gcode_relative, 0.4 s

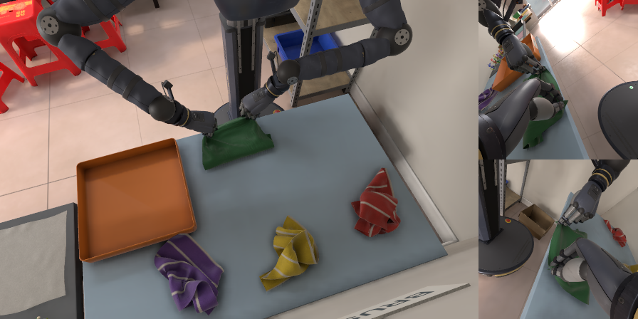R 287 -249 34, -5 0 -100, 7 100 0, 0, tips 15 39 126, 23 52 126, 6 50 127, -10 43 56, -22 42 51. L 264 -76 33, -5 0 -100, -1 100 0, 0, tips 20 -53 122, 23 -69 125, 6 -54 124, -10 -43 56, -22 -42 50. Base. Camera 829 -262 847, -44 10 -89, 28 96 -3

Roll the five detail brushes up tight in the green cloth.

T1 G91 G1 X-0.1 Y-2.9 Z-6.0
T2 G91 G1 X0.6 Y5.0 Z-5.7
